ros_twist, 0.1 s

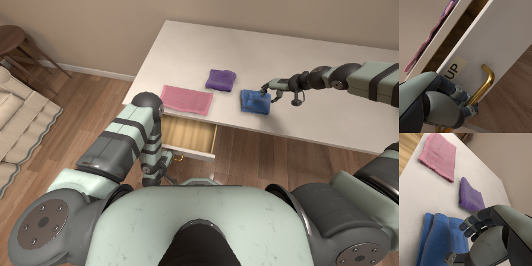R 518 -307 924, 0 1 -100, 70 71 1, 37, tips 13 15 104, 18 64 105, 3 64 105, -10 64 102. L 296 147 708, 20 -3 -98, -96 21 -20, 0, tips 13 -36 103, 18 -43 105, 4 -41 104, -10 -45 101. Base. Head 0 66. Camera 116 -1 1445, 40 0 -91, 0 -100 0

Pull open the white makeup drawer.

right_twist: {linear: {x: 0.000, y: 0.000, z: 0.000}, angular: {x: 0.00, y: 0.00, z: 0.00}}
right_gripper: {position: 0.037}
right_thumb: {thumb_x: 0.000, thumb_y: 0.000, thumb_z: 0.000}
right_index: {index_x: 0.000, index_y: 0.000, index_z: 0.000}
right_middle: {middle_x: 0.000, middle_y: 0.000, middle_z: 0.000}
right_ring: {ring_x: 0.000, ring_y: 0.000, ring_z: 0.000}
left_twist: {linear: {x: -0.004, y: 0.002, z: 0.008}, angular: {x: 0.00, y: 0.00, z: 0.00}}
left_gripper: {position: 0.000}
left_thumb: {thumb_x: 0.000, thumb_y: 0.000, thumb_z: 0.000}
left_index: {index_x: 0.000, index_y: 0.000, index_z: 0.000}
left_middle: {middle_x: 0.000, middle_y: 0.000, middle_z: 0.000}
left_ring: {ring_x: 0.000, ring_y: 0.000, ring_z: 0.000}
cmd_vel: {linear: {x: 0.000, y: 0.000}, angular: {z: 0.00}}
head: {pan: 0.00, tilt: 0.00}
